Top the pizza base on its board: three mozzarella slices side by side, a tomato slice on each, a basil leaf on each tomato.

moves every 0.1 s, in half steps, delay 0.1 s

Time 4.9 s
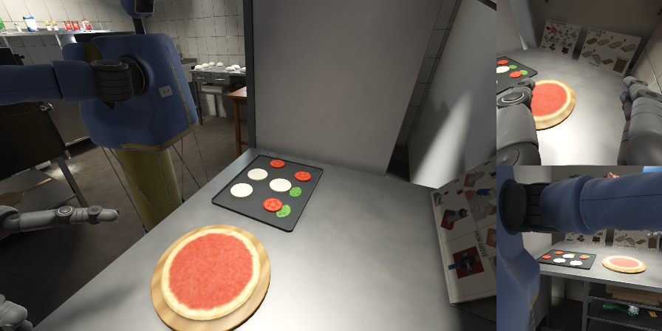C531 R432570303596529496497495400152t500408677i515590678m485590678e265522380

R500498502
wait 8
Rt500501500i500499500m500499500
R500494502t500509500i500491500m500491500
Rt500512500i500488500m500488500
R500494502t500511499i500489499m500489499
Rt500508499i500490499m500490499
Rt500507500i500489500m500489500
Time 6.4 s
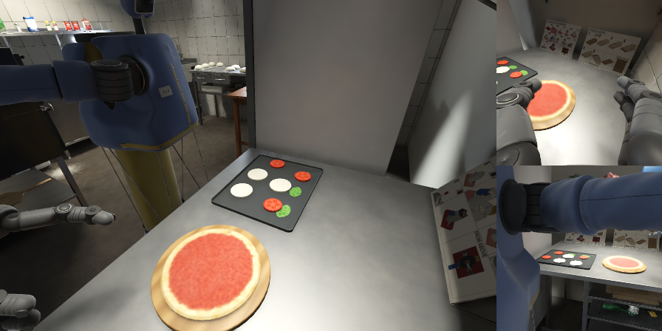C531 R432569303596529496497495400135t500420677i515578678m485578678e265522381

Rt500506500i500488500m500488500
Rt500506500i500488500m500488500
Rt500507500i500488500m500488500
R503496504t500508500i500488500m500488500
R503494506t500508500i500488500m500488500
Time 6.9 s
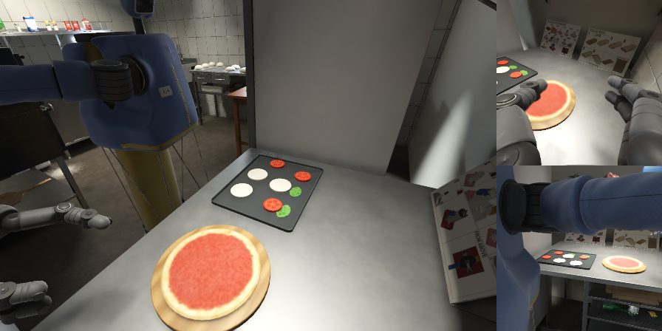C531 R432569303596529496497495400105t500431677i515559678m485559678e265522381

Rt500509500i500488498m500488498
Rt500509500i500488492m500488492
R500498502t500510500i500488487m500488487
Rt500510500i500488485m500488485
Rt500510498i500489490m500489490
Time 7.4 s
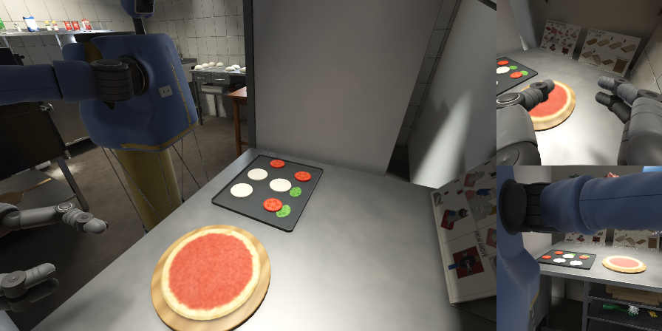C531 R432569303596529496497495400070t500445677i515539668m485539668e265522381

Rt500512490i500490495m500490495 B495507500
Rt500512485i500492498m500492498 B486518500
Rt500512485i500495499m500495499 B476530500
Rt500510491 B470538500
Rt500508496 B467542500
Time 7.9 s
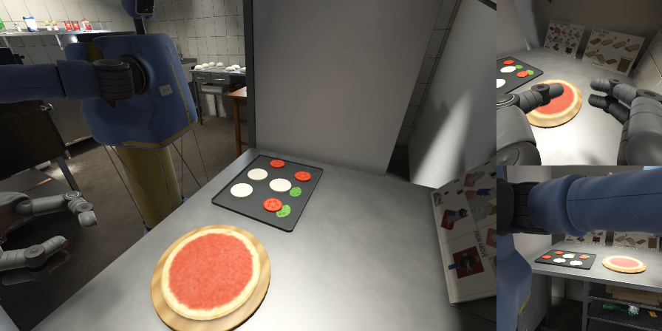C531 R429569314596529496497495400039t500465661i515526660m485526660e262522390

Rt500506499 B467542500
Rt500495504i500499500m500499500 B470538500
Rt500502499i500494498m500494498 B477530499
Rt500503499i500500501m500500501 B486518499
Ri500501500m500501500
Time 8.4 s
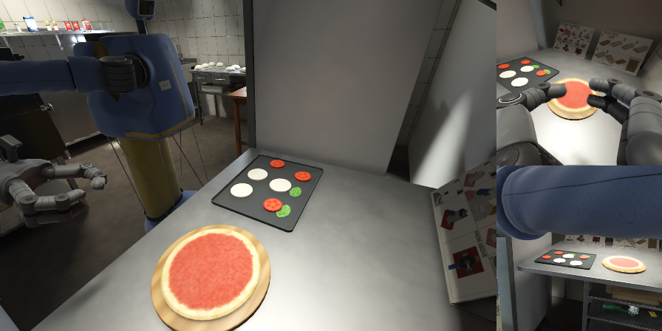C531 R420568338596528495497495400031t500469660i515523659m485523659e254522414

Ri500503501m500503501
hold
hold
hold
hold
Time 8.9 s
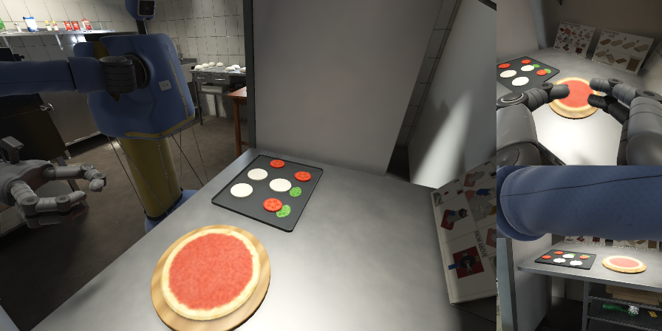C531 R420569338596529496497495400030t500473659i515525660m485525660e253522416

hold
hold
R500496502
R501486504e502492498
R501472504e503478495
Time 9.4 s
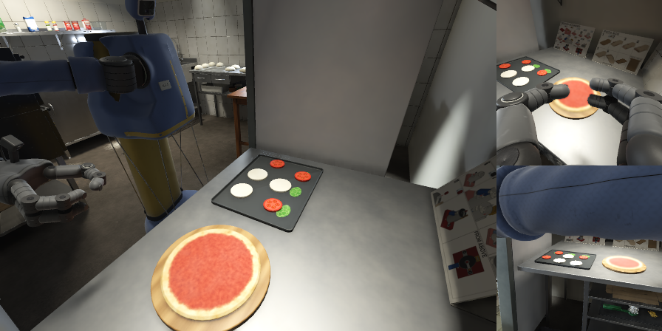C531 R420569338596529496497495400030t500473659i515525660m485525660e253522416

R500458502e503464495
R500448502e503458495
R500444502e502456498
R502448502e503460495
R502454502e503460495
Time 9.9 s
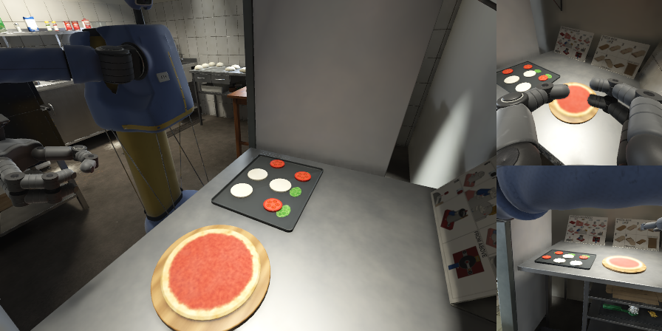C531 R420556338596529496497495400030t500473659i515525660m485525660e253512416

R500456502e503462495
R500456502e503460495
R500452502e503458495
R501452504e503458495
R501452504e503458495
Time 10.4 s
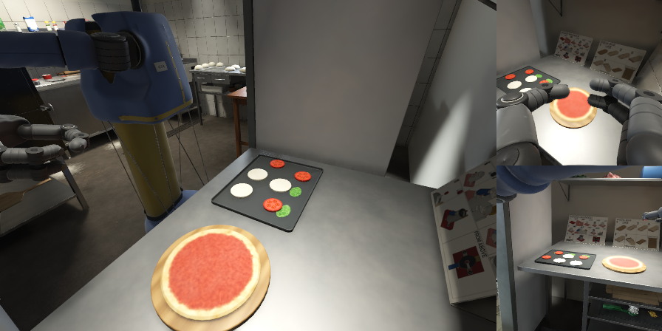C531 R420545338596529496497495400030t500473659i515525660m485525660e253500416

R500456502e503458495
R500466502e505462493
R502480502e505478493
hold
hold
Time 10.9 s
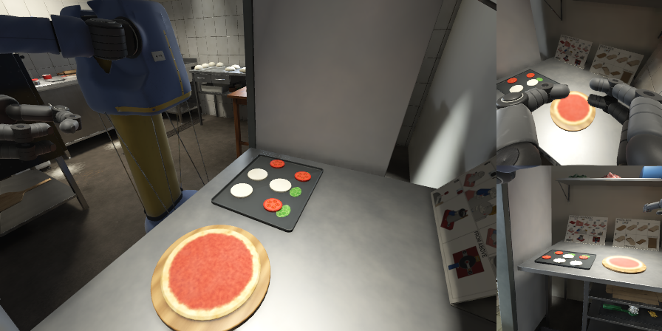C531 R420537338596529496497495400030t500473659i515525660m485525660e253489416

hold
hold
R501496504
R507496505496498501500
R517498507492496501500
R537500516484488503500
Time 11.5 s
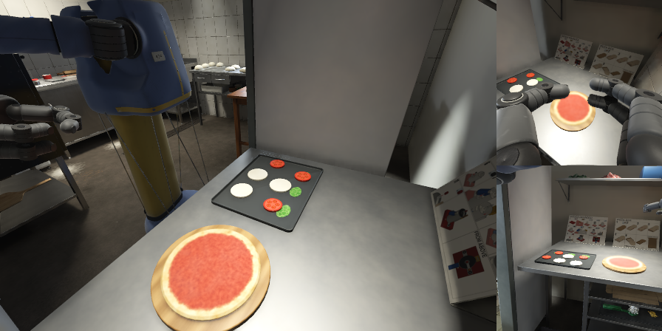C531 R420536339596529496498494400030t500473659i515525660m485525660e253490416

R563502524472480504500
R587504535462474506500
R605506546452468506500
R608508556450464504500
R605512560450462502500
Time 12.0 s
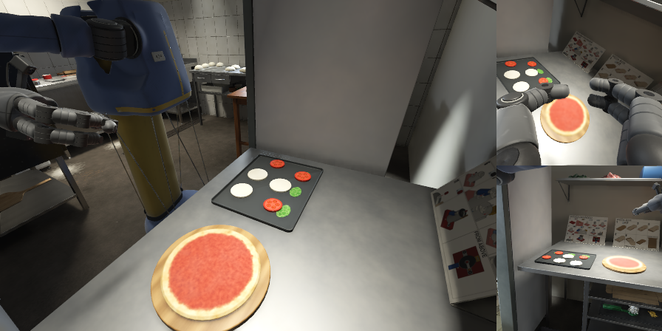C531 R438538346594532506518466408030t500473659i515525660m485525660e265487404

R599514563450462502500
R596514566449462500500
R592514568451460498500
R588514571451460496500e581528449
R582514572451460496500e578532453
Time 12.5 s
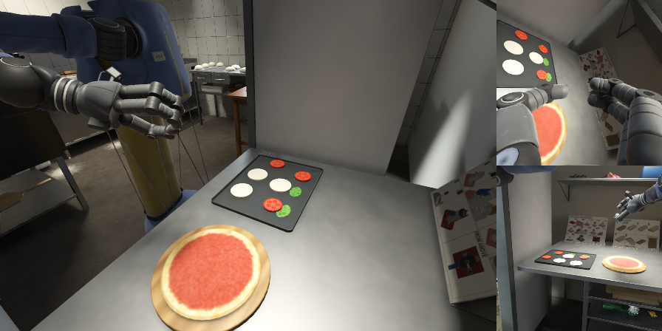C531 R466543364589539523545430445030t500473659i515525660m485525660e286488388

R579514576452460493500e576540455
R573516575454460493500e577536459
R571516578452458492500
R567520578454456491500
R563516575456456489500
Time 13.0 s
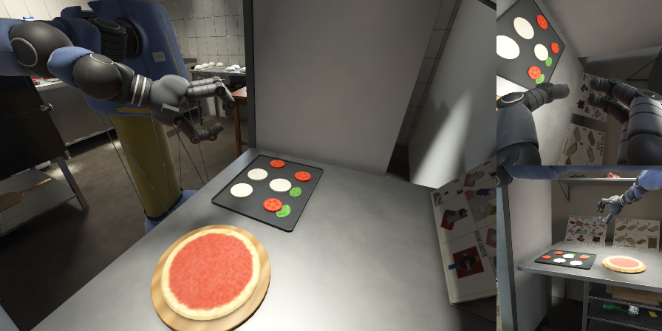C531 R487549384580547537550413501030t500473659i515525660m485525660e308498376

R559518576456456489500
R555518576455456487500
R551520577457456487500
R547518576457456487500e585528484
R544520574457454487500
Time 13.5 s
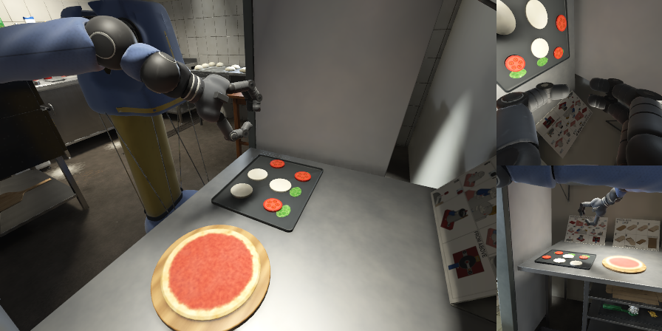C531 R501555402570554546531418549030t500473659i515525660m485525660e332510369

R542518570459454484500
R538522571461452484500
R533522568461452484500
R531522566463452486500
R528520562463452486500
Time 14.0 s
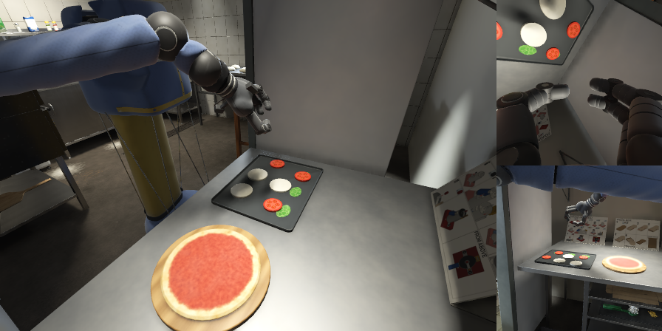C531 R513562423556564552485446583030t500473659i515525660m485525660e356516367

R526522563463450484500
R522524559465450483500e576502506
R519524558465450483500e572494507
R519524554467450483500
R518526552467448483500
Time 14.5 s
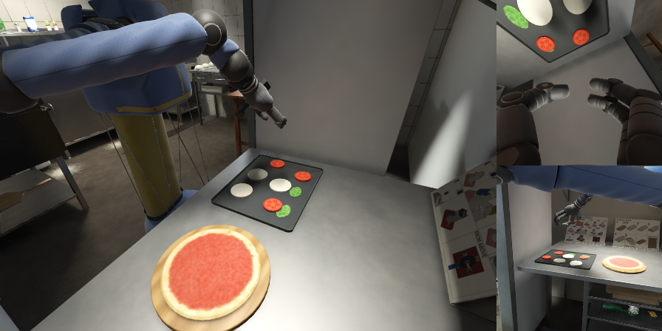C531 R520570439543574552441479578030t500473659i515525660m485525660e377517368

R516524548467448485500
R514528546467446485500
R513528542469446485500
R513528541471446484500
R510530537471446486500
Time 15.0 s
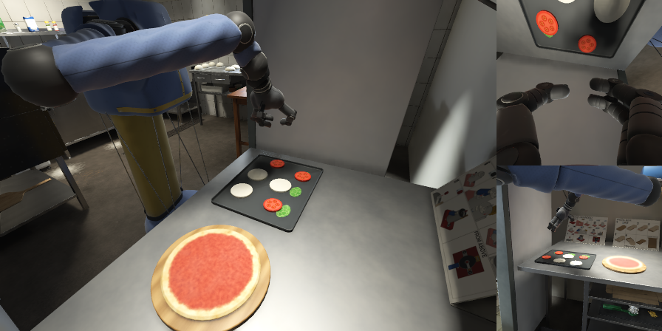C531 R523577450531582548411507545030t500473659i515525660m485525660e397516372

R507530533471446486500
R507532531471446486500e558480519
R507534529472444488500e560460521
R508534525472444488500e562462522
R508538523472444490500e561458525
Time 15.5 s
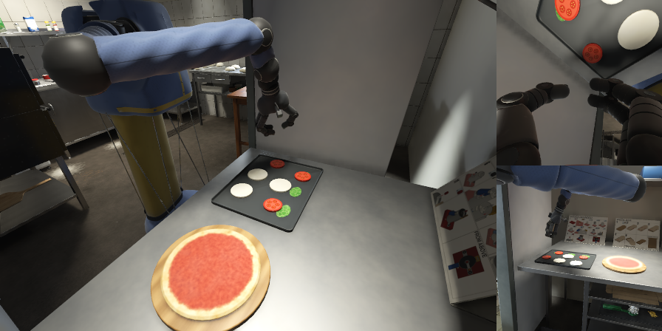C531 R526588459519591537405526485030t500473659i515525660m485525660e414511378

R507542519474444492500e559456525
R506542515474446492500e555472526
R506542513477448494500e550486524
R504544512479452495500e547498525
R505542507481460497500
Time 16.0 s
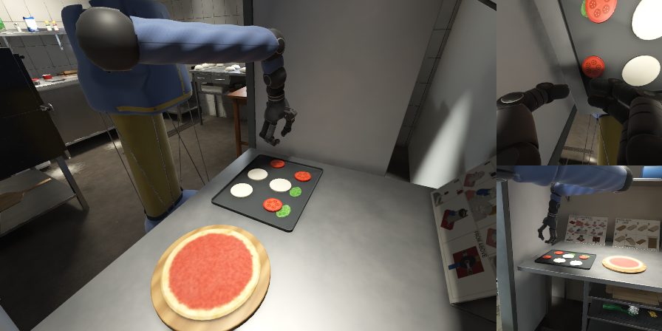C531 R528599463511596525425524438030t500473659i515525660m485525660e429502385

R503542506485466496500
R501548506489474498500
R501548504492484499500
R501544504496494499500
R498532502
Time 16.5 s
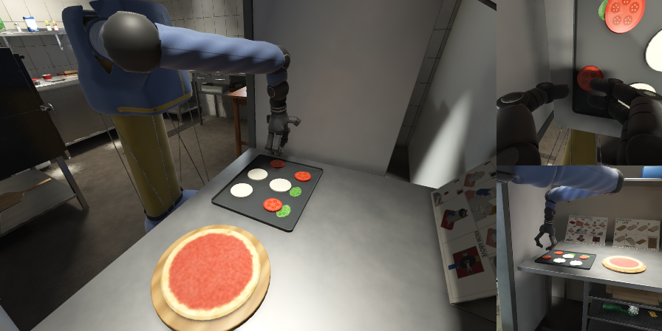C531 R529614464507599514451516414030t500473659i515525660m485525660e437505390

R498514500
hold
hold
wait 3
R496496503
hold
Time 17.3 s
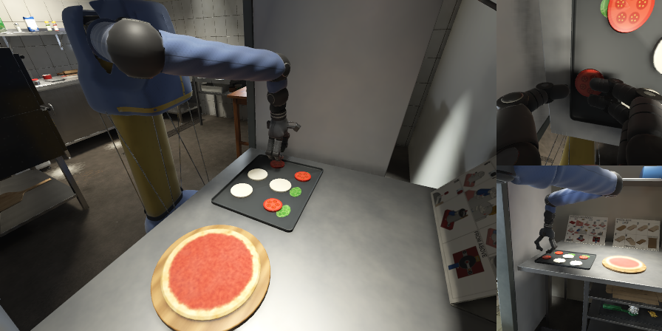C531 R529618464508599514451516414030t500473659i515525660m485525660e437508390

hold
hold
R500512512
R502526522
R501520518
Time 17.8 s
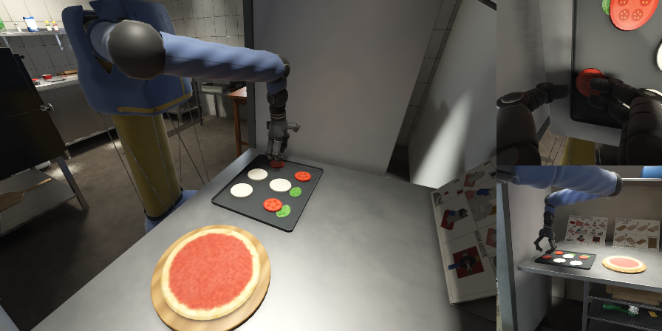C531 R529619465508599514451516414030t500473659i515525660m485525660e438508391

hold
hold
hold
R498500502
R498504502
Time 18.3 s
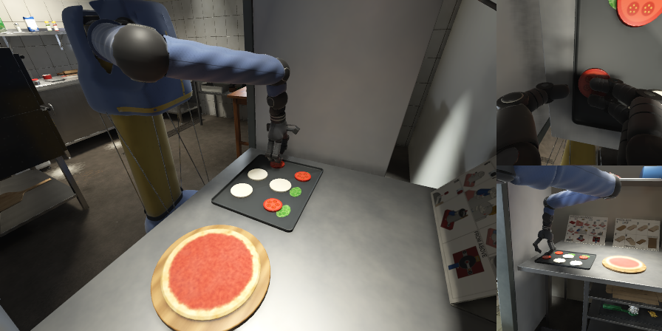C531 R529622466508599514451516414030t500473659i515525660m485525660e439510392

R498508502
R498508502
R498506502
R500506502
R500506502
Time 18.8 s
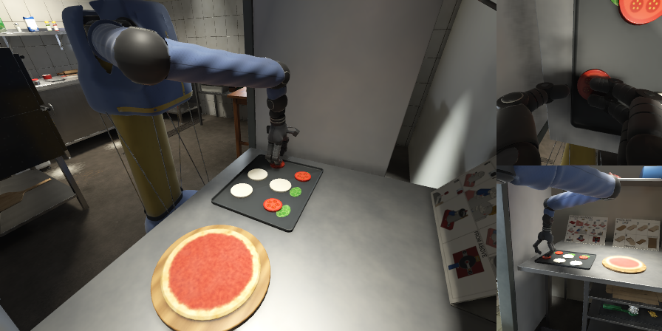C531 R529624466508599514451516414030t500473659i515525660m485525660e439511392

R498508502
R498508502
R498508502
R498496502
hold
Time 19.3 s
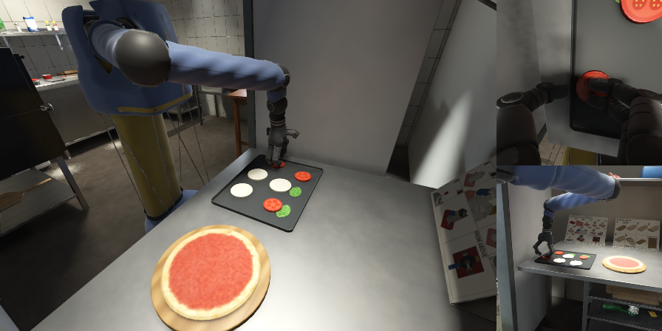C531 R529626466508599513451515414029t500473659i515525659m485525659e439513392

hold
hold
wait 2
R495498507
R489498510500498500500
R480498513
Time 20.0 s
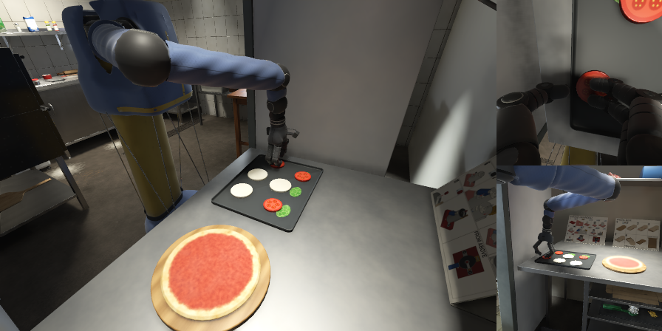C531 R529626466508599514451516414030t500473659i515525660m485525660e439512392

R474498516
R472498517m500501501
R472500517
R472500517
R472498517
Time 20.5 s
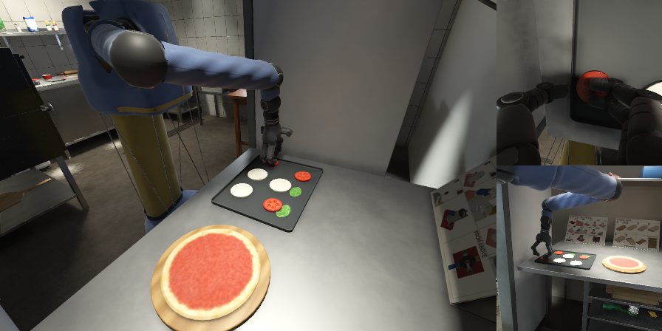C531 R523626470508599514452516414030t500473658i515525660m485525660e437513390

R478500514
R485498510
R493492505
R496488503
hold
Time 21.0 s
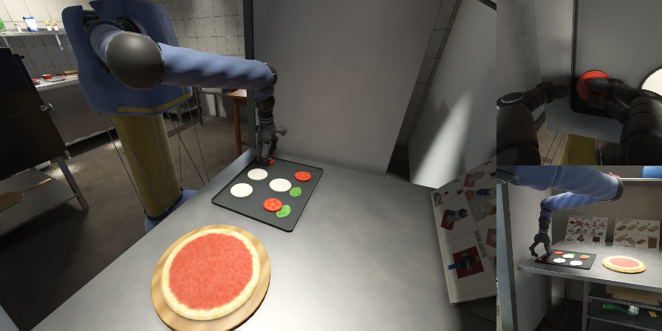C531 R518626473508599514452516414030t500473658i515525660m485526660e435513389

Rm500500499
hold
hold
R498480498
R494462489
R485452468
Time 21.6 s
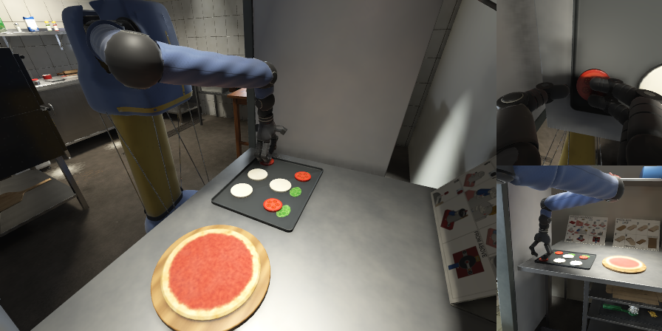C531 R518625472507599514452516414030t500473658i515525660m485526660e435512389

R475454447
R471468432
R468486426e438484467
R468506428
R471522436
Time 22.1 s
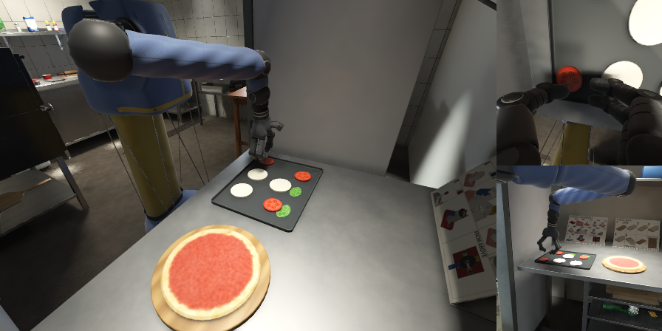C531 R512615457508599514452516414030t500473658i515525660m485526660e422507381

R479534457
R490534477
R497520494
hold
hold
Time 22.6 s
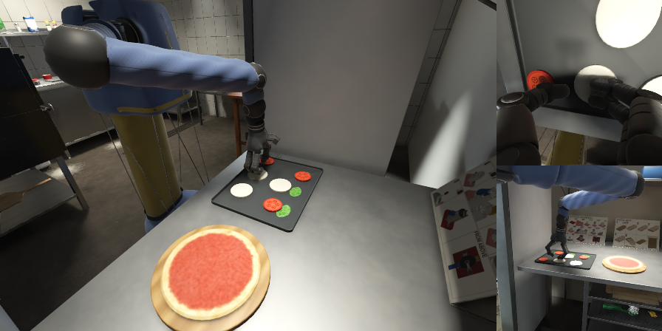C531 R508622446507599514452516414030t500473658i515525660m485526660e414510378

R498496502
hold
R496502503
R497506505
R497508505
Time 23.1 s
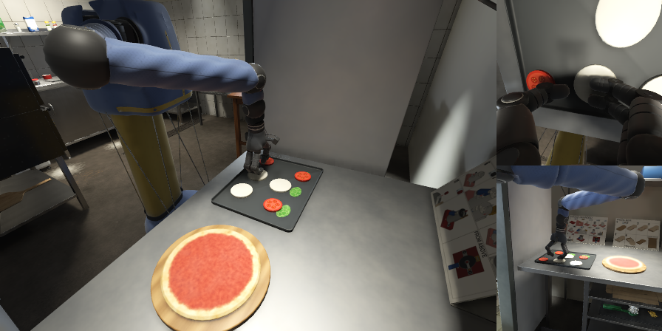C531 R507623446508599514452516414030t500473658i515525660m485526660e413510378

R499506504
R498506502
R500506502
R500508502
R498508502
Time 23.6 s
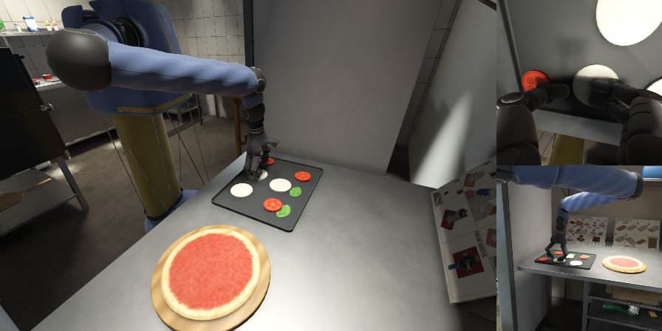C531 R507625447507599514452516414030t500473658i515525660m485526660e414511378

R498496502m500500501
hold
hold
hold
hold
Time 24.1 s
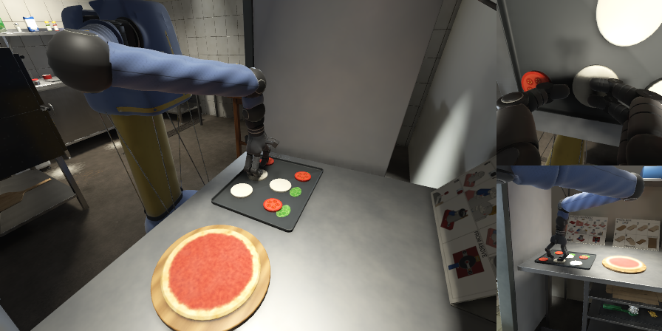C531 R507626447507599514452516414030t500473658i515525660m485525660e414511378

hold
R505498503
R513498504
R523498506500502498500
R532498509
R534498513500500500500
R532498513
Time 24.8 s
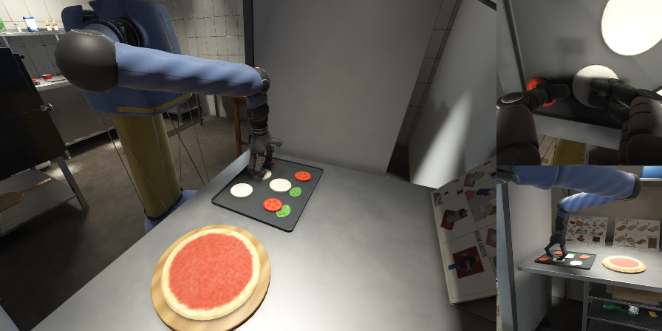C531 R511626447508599514451516414030t500473658i515525660m485525660e418512379

R533498515
R531498517
R531498517
R531498519i500501501m500501501
R529498520
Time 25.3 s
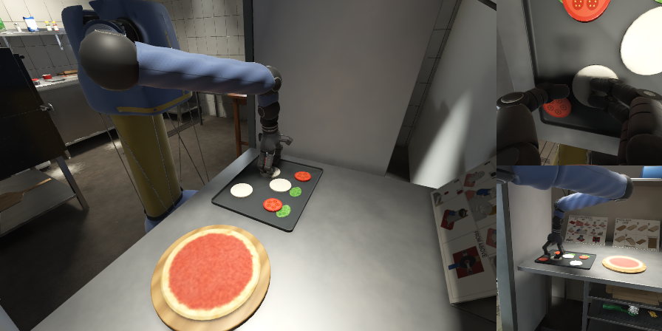C531 R520626451508599514451516414030t500473658i515525660m485525660e426512384

R528498524
R528498524i500501500
R526498526
R525498526
R525498526
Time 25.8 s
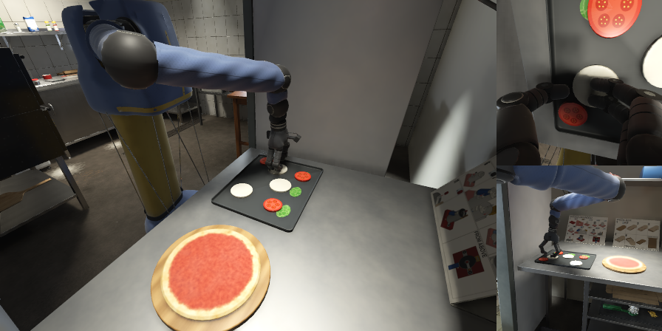C531 R529626457507599514451516414031t500473658i515526660m485526660e435513389

R518498523m500501500
R511498517
R504494510i500499500
R498488502e498494498
R492486491504500497500m500499500e484494488
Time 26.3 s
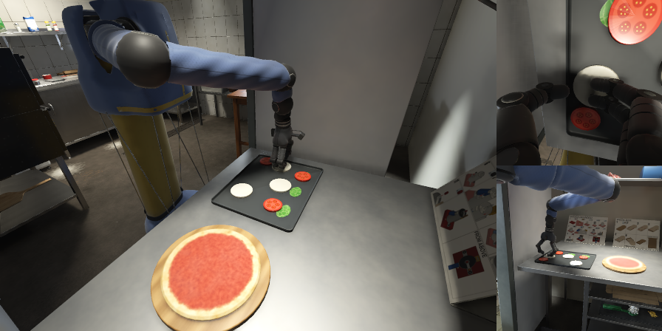C531 R533626461508599514451516414031t500473658i515526660m485526660e439513392

R487488480507500495500
R476494465509500494500
R470496454511500494500
R473500458509500494500
R481502471505500495500
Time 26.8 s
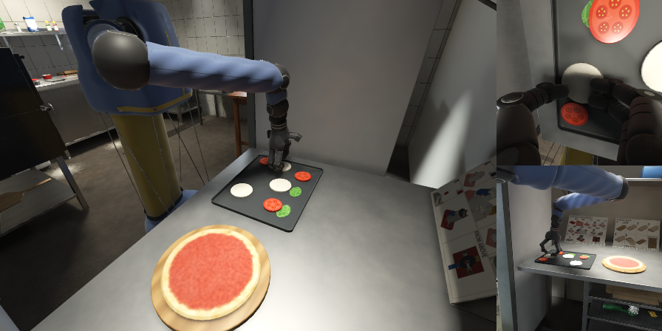C531 R529624454511597520452523415030t500473658i515526660m485526660e428513385

R490500485
hold
hold
R498498502
R496502499
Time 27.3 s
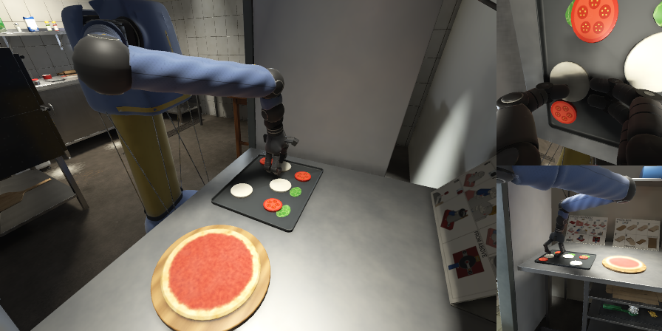C531 R527624450513597522453526416030t500473658i515526660m485525660e422514382

R495504497
R497506496
R498508500
R498508502
R498508502
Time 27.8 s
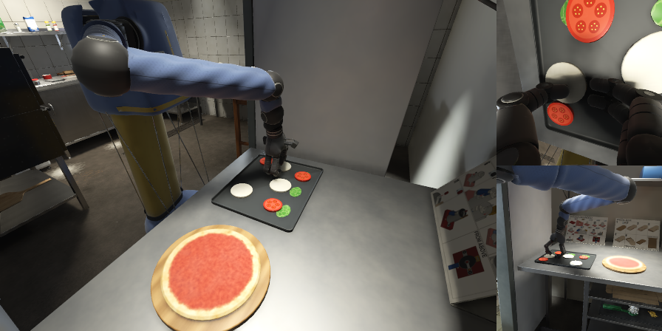C531 R526626449513597522453526416030t500473658i515526660m485525660e422515382

R498506502
R498496502
hold
hold
hold
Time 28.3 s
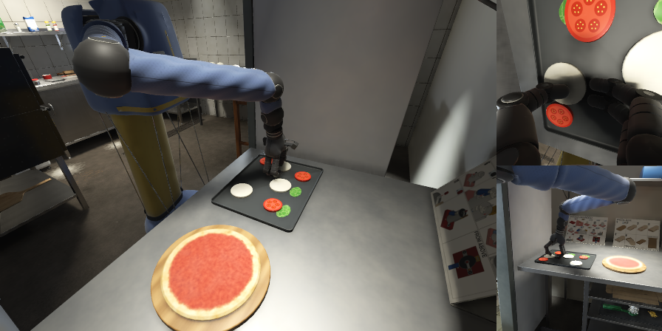C531 R527627449513597522453526416030t500473658i515525660m485525660e422515382

hold
Rm500501500
hold
R501496506
R504496512500500502500
R506496515
R507496517
R504496514
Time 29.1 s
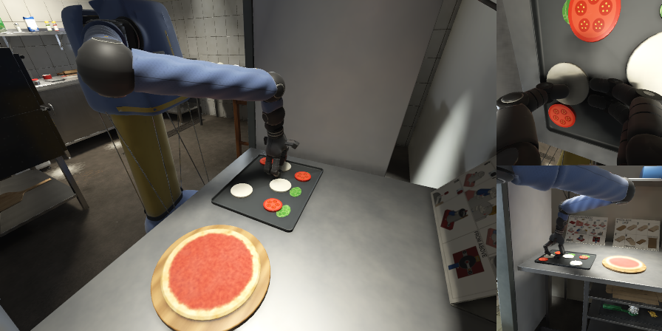C531 R527627450512597523452526416030t500473659i515525660m485526660e424515383

R501496508
hold
hold
R503498508
R506498513
R506496513
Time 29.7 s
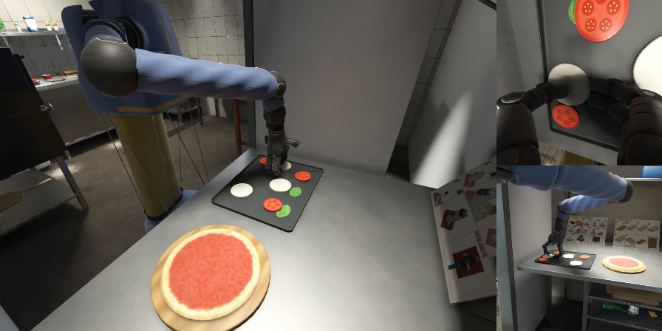C531 R528627452512597523452526416030t500473659i515525660m485526660e425516384

R504492512
R501488508m500499500
R501484506
R501482506504500497500
R501478506507500495500
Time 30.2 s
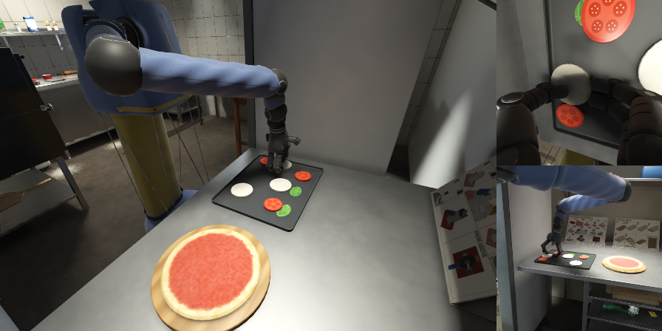C531 R529625454512597523452526416031t500473659i515526660m485526660e427515384

R501474504513500492500
R501472504518500489500
R501472508522500488500i500499499m500498499
R501468508524500486500
R502470510526500486500
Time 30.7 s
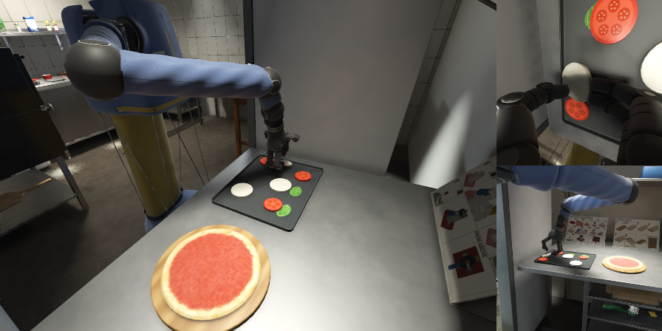C531 R530619456520592535455540420031t500473658i515526660m485526660e417517380

R504472512530500483500i500499500m500498500
R504474510531500481500
R503478508533500480500
R501482508533500480500
R501486508533500480500m500500501
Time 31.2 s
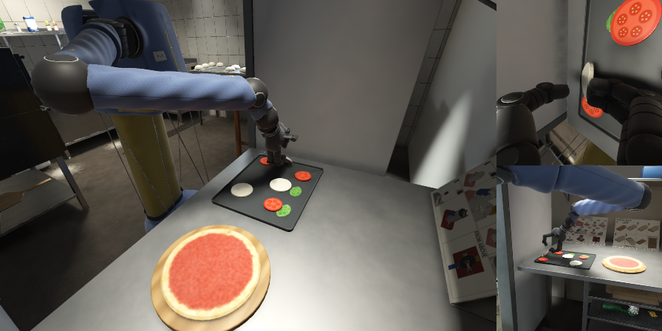C531 R532611458532575557463566434029t500473658i515525659m485524660e402523374

R501488506533500480500i500501501m500501501
R501490504533500480500
R498492502533502480500e461538498
R498494502532502483500m500502501e466538501
R498496502528500483500
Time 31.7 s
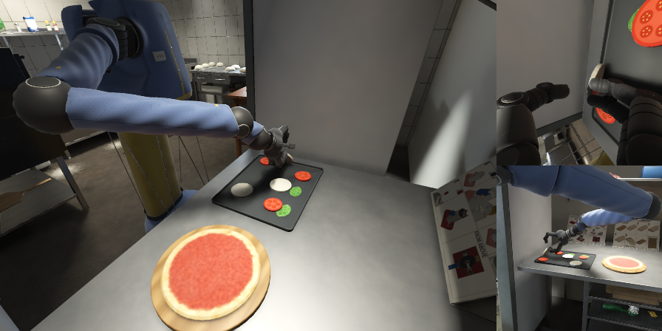C531 R532608459542552575474586455029t500473659i515525660m485524660e389532373

R498498500524500484500m500502500
R498500500517502489500
R499502504509502494500
R501502506502500500500
R501506508496500503500t500501500i500499500
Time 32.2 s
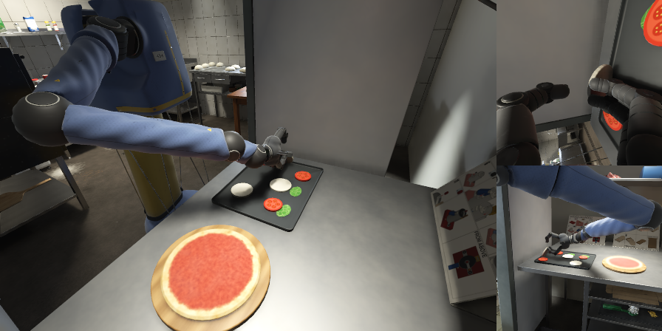C531 R532607459547530583485595474030t500473659i515525660m485526660e385540374

R502510510489500506500m500499500
R504514512480500511500t500503500i500497500m500497500
R504516512474500514500t500502499i500499499m500498499
R502518512472500517500t500503500i500497500m500497500
R502520510470500517500t500504500i500496500m500496500
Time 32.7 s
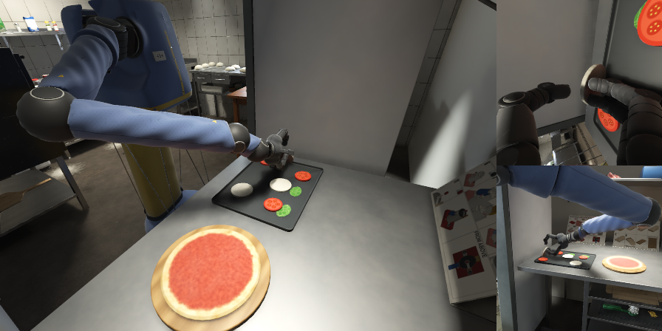C531 R533611461544543579479590462026t500475658i515523660m485524660e389536374

R503520506470500517500i500496501m500496501
R501518504472500517500t500503500i500495500m500495500
R498514502476500514500t500503500i500495500m500495500
R498508502483498509500t500503500m500496500
R498500502t500503500i500498500
